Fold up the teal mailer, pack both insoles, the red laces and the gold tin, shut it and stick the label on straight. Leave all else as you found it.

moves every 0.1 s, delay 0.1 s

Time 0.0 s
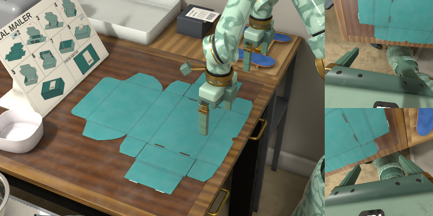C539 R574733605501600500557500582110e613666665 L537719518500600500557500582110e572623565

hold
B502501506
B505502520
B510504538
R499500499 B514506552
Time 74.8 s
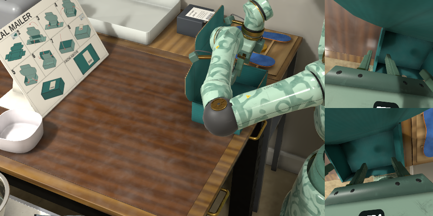C539 R565742609487599506544500590070e589684675 L541744572491599506544499590038e538699497

B499500501
B493504509
B480509524
B467515540
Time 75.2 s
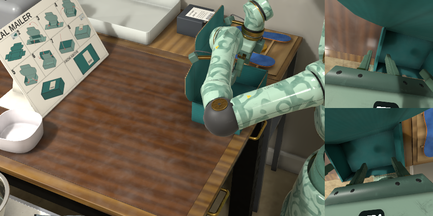C539 R565743608487599506543500590070e589684674 L542744570492600505544499590038e539699495

R503498497500500500500 B457519551
B452521557
B452520557
R501499500 L501500501 B457518551
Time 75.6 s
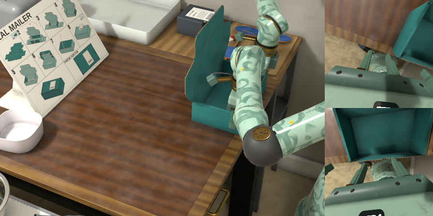C539 R573742582487599504531500595070e588684652 L555744542491599504531499595038e563699468

B467515539
B481509522
B493505513
B498505519
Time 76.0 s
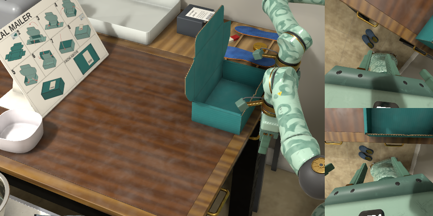C539 R583742562486599503520500598070e589684633 L570743520490599504520498598038e585699448

B498509535
L501499497 B496513551
B495516560
B495516561
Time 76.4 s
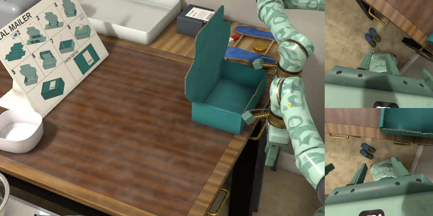C539 R582742549486599501510501599070e582684621 L573744507490599502511499599038e595699435

B496514555
B497511543
B498507526
hold
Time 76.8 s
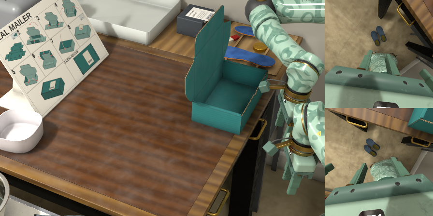C539 R584742526486599499494500600070e571684595 L582744482490599501494499600038e617699415

hold
hold
hold
hold
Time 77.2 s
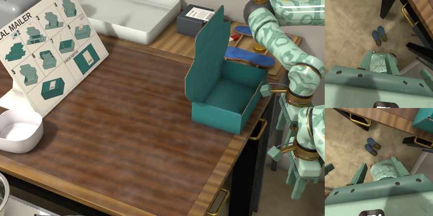C539 R584742525486599499493501600070e571684595 L582744481490599500493499600038e617699415

hold
hold
R496499523500503499503
R492499547499505499504
R490499559499506499500
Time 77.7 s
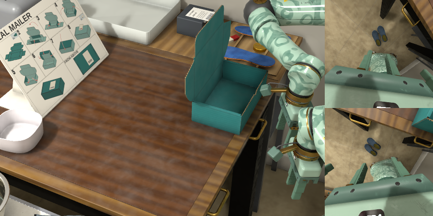C539 R584742528487599499494500600071e572684599 L582744481490599501493499600038e617699415

R490500558500506498500e525503561
R490500557500507498500e532504560
R491500558500507498504
R492499559500507498500
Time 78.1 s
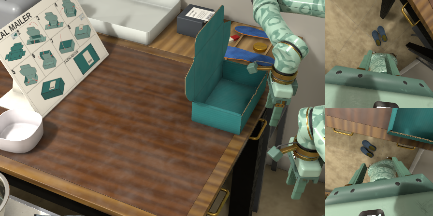C539 R579742552489599498503502600074e582685625 L582744481490599501493499600038e617699415

R493500559500507498500
R494500558500506498500
R495500559501506499504
R497500559501507499500
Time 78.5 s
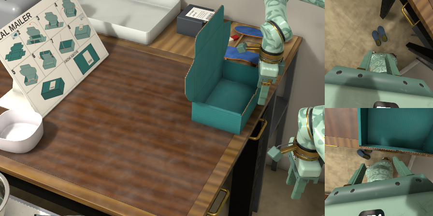C539 R575742576492600498513503599078e600683646 L582744481490599501493499600038e617699415

R498500558500507498500
R501500558500507498500
R502500559501507498503
R504500559501507498500
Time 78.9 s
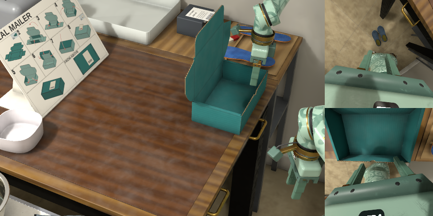C539 R574742601494600499523503597082e621680658 L582744481490599501493499600038e617699415

R506501558500507498500
R507501557500507499500
R508501557501506499504e534497504
R509501557501506498500
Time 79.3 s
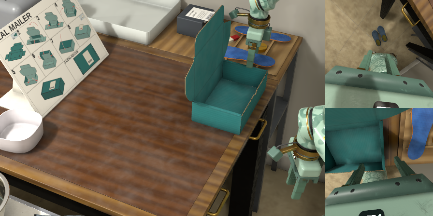C539 R576743625496600499532502595085e639676663 L582744481490599501493499600038e617699415

R509501557501507498500
R508504558501507498500
R505509555501506499500
R498522547500504499500
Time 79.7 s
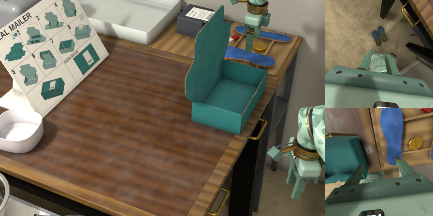C539 R579744649499600500541501591089e649675663 L582744481490599501493499600038e617699415

R491531537501502500503e486507500
R491524522e488507500
R496509507501500500500e494504500
R499500500
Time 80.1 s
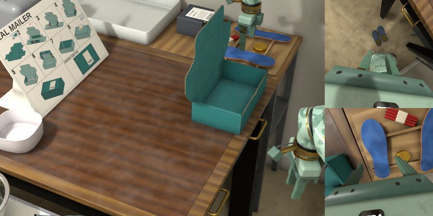C539 R577754665500600500544500590092e646677663 L582744481490599500493499600038e617699415

hold
hold
hold
hold
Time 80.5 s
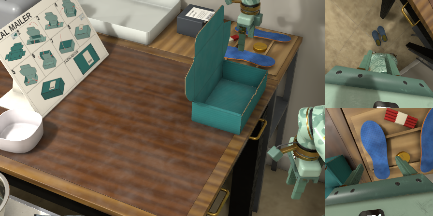C539 R576754665500600500544500590092e645677663 L582744481490599500493499600038e617699415

hold
hold
R500499499
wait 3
R501516498
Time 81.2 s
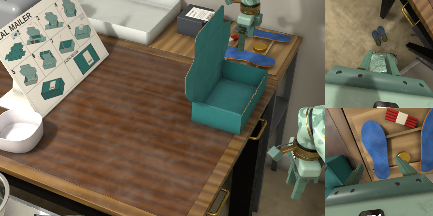C539 R576754665500600500544500590092e645677663 L582744481490599500493499600038e617699415

R501531496
R501535497
R501529499
R501518500
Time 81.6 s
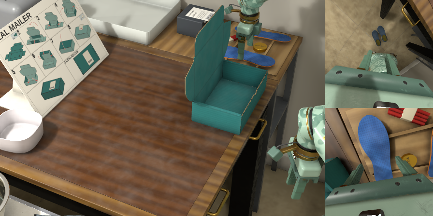C539 R577764664500600500544500590092e642678663 L582744481490599500493499600038e617699415

R500508500
hold
R501500500
hold
